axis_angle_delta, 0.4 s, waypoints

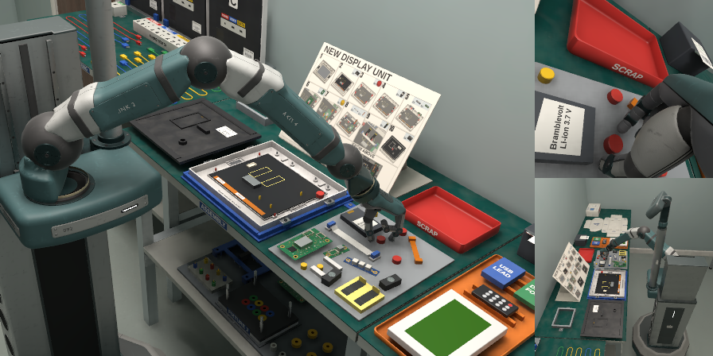R 426 592 21, 1 -1 -100, 53 85 0, 18, tips 15 23 124, 15 70 125, 7 44 74. Base. Camera 1170 -359 900, -66 53 -53, 61 79 4

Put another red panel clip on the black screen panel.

position: 0.0 0.0 -0.2; rotation: 0.96 0.11 0.26 0.1; gripper: 1.1; thumb: 0.0 0.5 0.0; index: 0.0 -0.5 0.0; middle: 0.0 0.0 0.0
base: 0.0 0.0 0.0
